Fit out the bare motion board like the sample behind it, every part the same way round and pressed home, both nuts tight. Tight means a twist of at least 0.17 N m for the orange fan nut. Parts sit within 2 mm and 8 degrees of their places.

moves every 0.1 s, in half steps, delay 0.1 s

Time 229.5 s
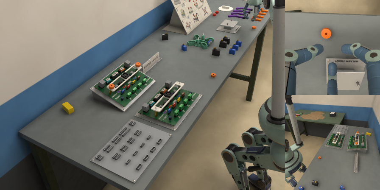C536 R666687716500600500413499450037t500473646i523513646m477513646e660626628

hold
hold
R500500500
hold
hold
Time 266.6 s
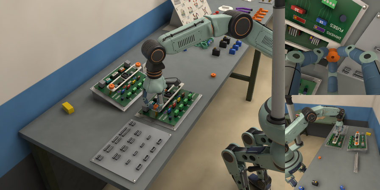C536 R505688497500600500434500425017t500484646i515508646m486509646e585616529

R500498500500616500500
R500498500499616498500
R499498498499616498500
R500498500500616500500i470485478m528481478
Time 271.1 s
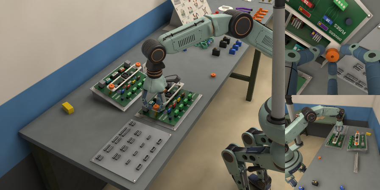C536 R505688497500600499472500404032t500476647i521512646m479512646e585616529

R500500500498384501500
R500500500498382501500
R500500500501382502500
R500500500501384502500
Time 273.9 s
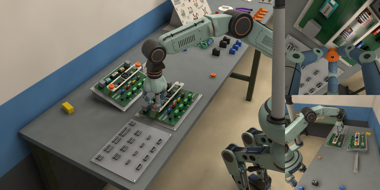C536 R505688496500600499590500456019t500483646i515508646m485509646e585616529

R500498500502616499500i470483477m529482477
R500498500500616497500m528482478
R500498500499616498500
R502498499500616500500t500525485i470484477m528481478
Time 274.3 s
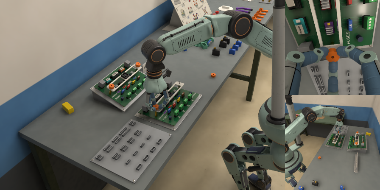C536 R505688497500600500524500403017t500484646i515508646m486509645e585616529

R502498499502616499500
R500498500500614497500
R500498500499616498500
R502498499500618500500
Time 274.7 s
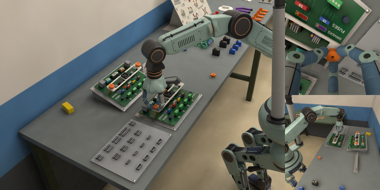C536 R505688497500600500441500419017t500483646i516507646m487510645e585616529

R502498499502618499500
R500498500500616500500
R500498500500616500500
R500498500499616498500i469486477m527480478
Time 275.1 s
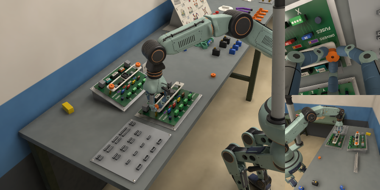C536 R505688497500600500400500493018t500483646i516507646m487510645e585616529

R500498500499616498500
R500498500500618500500i468487477m526478478
R499498498502616499500
R500498500502616499500i466490477m523475478
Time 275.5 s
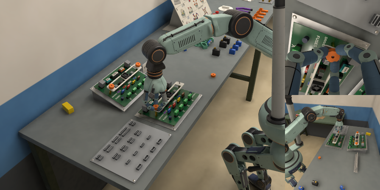C536 R505688496500600500431500572018t500484646i517504645m489513645e585615529

R501498502500616500500i466494478m521471478
R500498500500618500500i465497479m518469479
R498498501500620500500t501525485i464499479m517467478
R501498502502618499500t501525485i466502480m517465478
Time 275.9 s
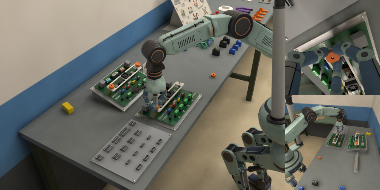C536 R505689496500600500500500600017t500484646i516499644m492516644e585616529

R507496502500618497500t501525485i469506483m515462478
R510494500499608498500t501525485i472510486m512460478
R510494500500568500500t500523486i477499484m515473482
R512492498502524499500
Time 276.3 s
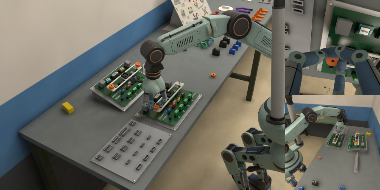C536 R503689497500600499580501561012t500488644i507492640m503519640e585616529

Rt500521487i480501487m510474485
Rt500523486i478500486m505477490
Rt500522487i479499487m503482494
Rt500515492i486503492m496488500
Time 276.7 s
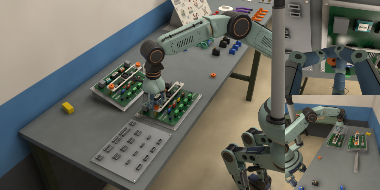C536 R503689497500600499583500556011t500488644i507491639m513510633e585616529

Rt500499499i501511502m481497509
Rt500488501i514519506m468506513
Rt500487501i516520507m464508514
Rt500488501m459511514
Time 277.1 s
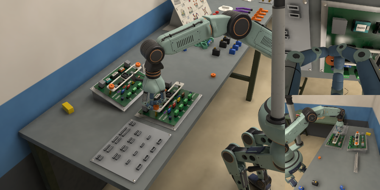C536 R503688498500600500583500556013t500481645i514497642m508508634e585616529

Rt500496500i505510502m462512512
Rt500499500m465511509
Ri500503500m465511509
Rt500500501m464510509
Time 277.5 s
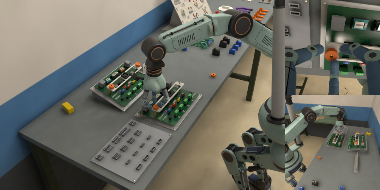C536 R504687497500600500583500556029t500474646i522512646m489511640e585615529

Rm463510508
Rm467508507
Rm509497499
Rm522494498
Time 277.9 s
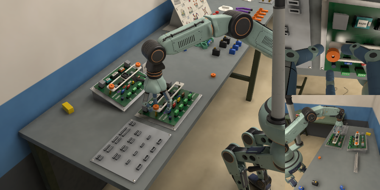C536 R505688496500600500582500557053t500474647i522513646m453520649e585616529

Rm522494498
Rm512496498
hold
hold
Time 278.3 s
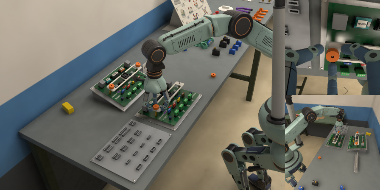C536 R505688496500600500582500557037t500474647i522513646m476514647e585616529

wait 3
R500500500500498500500
R500500500500494500500
R500500500500484500500
R500500500500448500500
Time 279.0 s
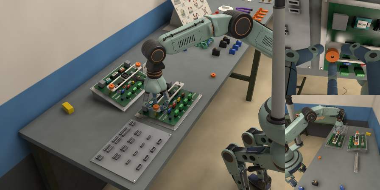C536 R505688497500600500581500559036t500474647i522513646m477513647e585616529

R500500500498408501500
R500500500498390501500
R500500500500386503500
R500500500500386503500
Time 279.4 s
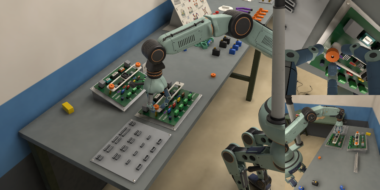C536 R505688497500600499534500594036t500474647i522513646m477513647e585616529

R500500500500384500500
R500500500500386500500
R500500500498386501500
R500500500498386501500
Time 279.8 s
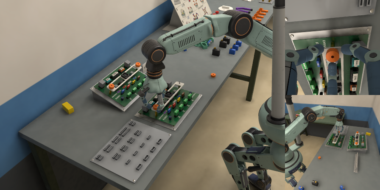C536 R505688496500600500451500587036t500474647i522513646m477513647e585616529

R500500500501386502500
R500500500501384502500
R500500500498384501500
R500500500498386501500
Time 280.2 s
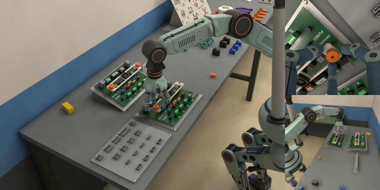C536 R505688496500600500402500519036t500474647i522513646m477513647e585615529

R500500500500388500500
R500498500500386500500
R500500500500384500500
R500500500500386503500
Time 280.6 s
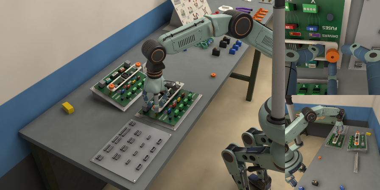C536 R505688496500600499422500438036t500474647i522513646m477513647e585616529

R500500500500386503500
R500500500500386500500
R500500500500386500500
R500500500500386503500
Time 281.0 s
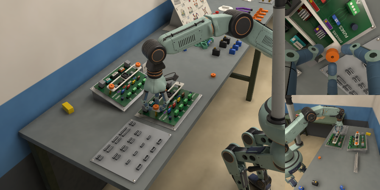C536 R505688497500600500498500400036t500474647i522513646m477513647e585616529

R500500500500386503500
R500500500500386500500
R500500500500386500500
R500500500498386501500
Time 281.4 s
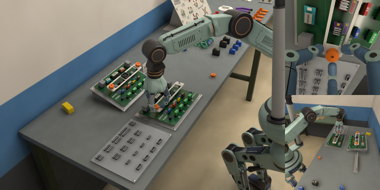C536 R505688497500600500574500433036t500474647i522513646m477513647e585616529

R500500500500392503500
R500500500501434502500
R500500500500478500500
hold
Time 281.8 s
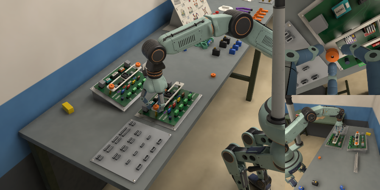C536 R505688497500600500600500498036t500474647i522513646m477513647e585616529

hold
Rt500506500i496498501m505497500
R500500500500502500500
Rt500506500i496497500
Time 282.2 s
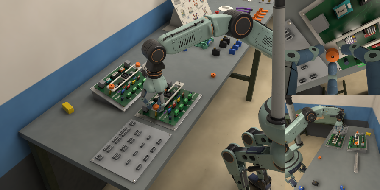C536 R505688497500600500600500499032t500477647i521512647m479512647e585616529

R500500500500504500500t500506500i495497500m505497500
R500500500500510500500t500506500i495497500m505497500
R500500500500522500500t500501500i495497500m505497500
R500500500500558500500t500500499m501500499
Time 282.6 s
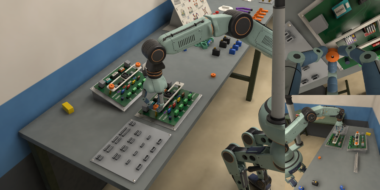C536 R505688497500600500600500493021t500482648i517510647m484509647e585616529

R500500500502594499500t500512494i487493492m513492492
R500500500500610497500t500523488i475488483m523484483
R499500498499614498500t500527485i469487478m528479478
R500498500500614500500t500520489i474493485m519480485
